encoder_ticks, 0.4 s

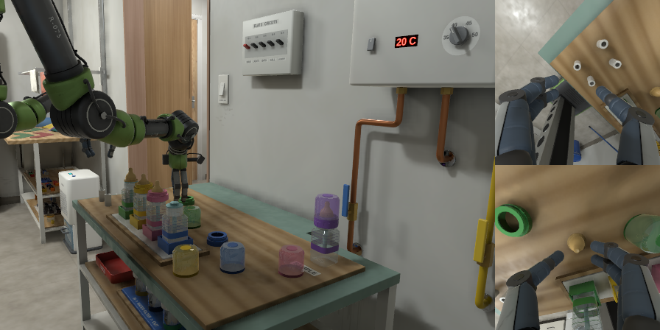R joints -27 18 70 33 -64 123, 538 71 74, 0 0 -100, -24 -97 0, 39, tips 0 -29 145, 12 27 146, -12 27 146. L joints 35 -10 122 40 -101 111, 379 347 184, 0 0 -100, 69 -72 0, 55, tips 0 37 145, 12 -36 146, -12 -36 147. Torso joints 689. Base. Camera 11 -1039 400, 57 80 -18, 81 -58 2
1741,2252,2849,2420,1325,3443,39,0,-29,145,12,27,146,-12,27,146,2451,1936,3433,2508,893,3305,55,0,37,145,12,-36,146,-12,-36,147,689,0,0,2048

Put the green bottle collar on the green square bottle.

1738,2268,2751,2446,1392,3389,40,0,-30,145,12,27,146,-12,27,146,2452,1936,3433,2508,893,3305,56,0,37,145,12,-36,146,-12,-36,147,689,0,0,2048
